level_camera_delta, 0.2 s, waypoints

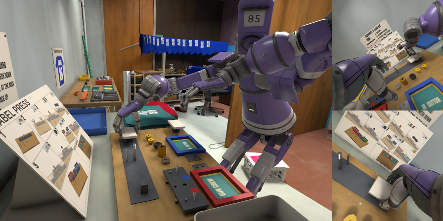R -152 323 748, 0 100 -1, -94 0 -34, 53, tips 15 11 125, 21 79 125, 4 79 125, -12 79 121. L 106 189 663, -30 95 -9, 90 32 29, 73, tips 15 -3 125, 21 -91 126, 4 -91 125, -12 -92 122. Base. Camera 390, 1 29 96, 100 -3 0

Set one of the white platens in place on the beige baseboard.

R500500500500500500501t500499500i500501500m500501500r500501500 L500500500500500500501t500500500i500500500m500501500r500500500 B500500500
